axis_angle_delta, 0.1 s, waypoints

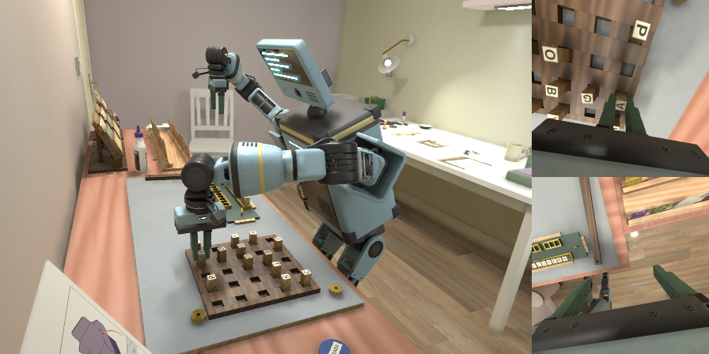R 365 -350 1257, 0 0 -100, 0 -100 0, 110. L 601 358 1036, 0 1 -100, 100 0 0, 16. Base. Camera 761 1087 1509, -38 -86 -35, -92 39 4

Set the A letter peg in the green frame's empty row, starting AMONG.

right position: 0.0 0.0 0.0
left position: -0.4 -0.9 4.0; rotation: -0.07 0.15 -0.99 0.5; gripper: 0.0
base: 0.0 0.0 0.0
